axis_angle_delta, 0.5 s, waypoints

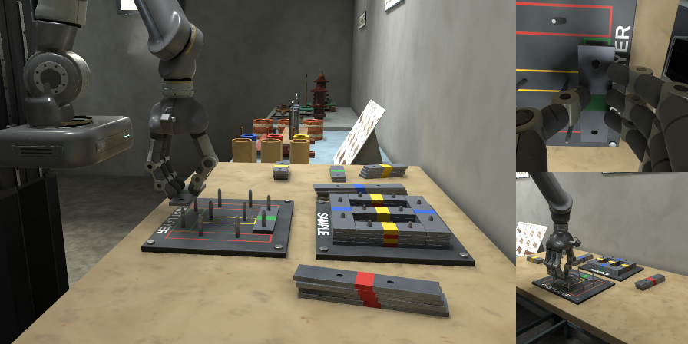R 365 -110 92, 0 0 -100, -100 1 0, 15, tips 0 -25 176, 30 14 178, 0 14 178, -30 14 178. Base. Camera 633 -977 334, -13 96 -24, 99 13 -1

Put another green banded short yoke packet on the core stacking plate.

position: 0.1 0.0 -1.2; rotation: 0.02 -0.01 1.00 0.5; gripper: 0.0; thumb: 0.0 2.2 -0.9; index: 0.0 -1.1 -0.4; middle: 0.0 -1.1 -0.5; ring: 0.0 -1.2 -0.5
base: 0.0 0.0 0.0
